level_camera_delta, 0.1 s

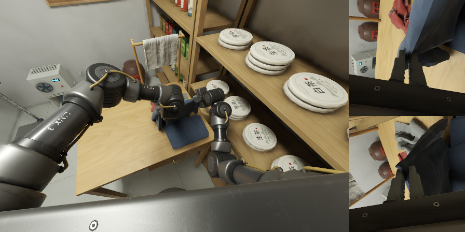R 134 593 562, -26 73 63, 27 69 -67, 9. L -73 593 479, -25 73 64, 28 68 -67, 8. Base. Head -6 54. Camera 1627, 0 81 58, 100 0 0

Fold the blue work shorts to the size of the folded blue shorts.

R497468495500500500496 L497468498500500500497 B500500500
